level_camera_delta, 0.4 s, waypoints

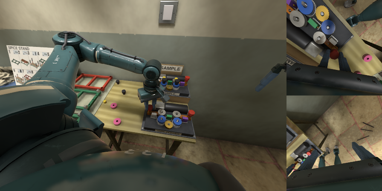R 458 213 226, 0 100 0, 81 0 -58, 110. L 35 383 315, 0 100 0, -94 1 -35, 28. Base. Camera 477, 0 69 72, 100 0 0

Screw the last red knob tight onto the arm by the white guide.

R502501500500500500500 L500499500500605501494 B500500500
